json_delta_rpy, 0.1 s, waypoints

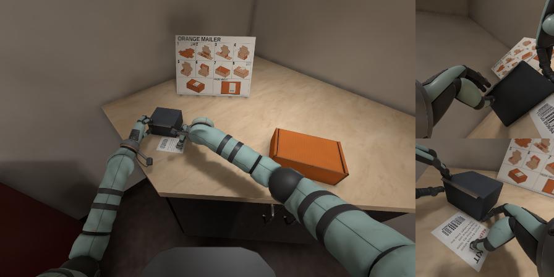R 559 127 13, -5 54 -84, 100 0 -6, 76, tips 13 8 105, 18 71 105, 3 123 91. L 588 240 74, 85 -17 -50, -49 9 -87, 19, tips 12 -23 104, 19 -56 106, 3 -55 106. Base. Head 0 45. Camera 105 3 532, 67 0 -74, 0 -100 0

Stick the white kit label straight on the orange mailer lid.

{"right": {"position": {"x": 0.0, "y": -0.6, "z": -0.1}, "rotation": {"roll": 0.0, "pitch": 0.0, "yaw": 0.3}, "thumb": {"thumb_x": 0.1, "thumb_y": -0.1, "thumb_z": 0.0}, "index": {"index_x": -0.2, "index_y": -0.3, "index_z": 0.0}, "middle": {"middle_x": 0.0, "middle_y": -0.6, "middle_z": 0.7}}, "left": {"position": {"x": 13.3, "y": 5.5, "z": 0.3}, "rotation": {"roll": 0.1, "pitch": 0.0, "yaw": -1.2}, "grip": 0.23, "thumb": {"thumb_x": 1.1, "thumb_y": -1.0, "thumb_z": 1.1}, "index": {"index_x": -0.5, "index_y": 0.5, "index_z": -0.5}, "middle": {"middle_x": 0.1, "middle_y": 0.2, "middle_z": -0.1}}, "base": {"forward": -0.1, "left": -0.1, "turn_left": 0.0}, "head": {"pan": -0.4, "tilt": -0.1}}
